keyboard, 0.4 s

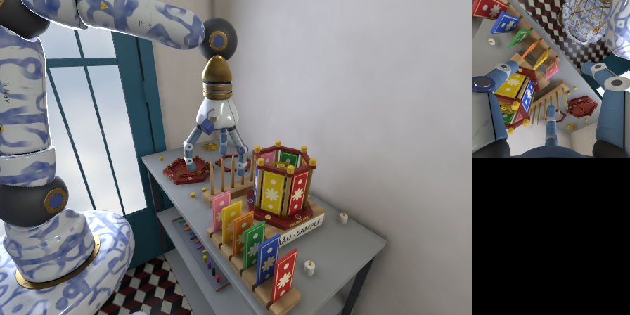R -38 251 473, -1 100 0, -79 -1 61, 109, tips 0 -65 147, 53 31 147, -53 31 147. Base. Camera 542, 1 46 89, 100 -2 0

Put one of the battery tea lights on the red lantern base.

> d68 f20 s30 e1 x31 thumb 0 11 0 index -12 -8 0 middle 12 -8 0
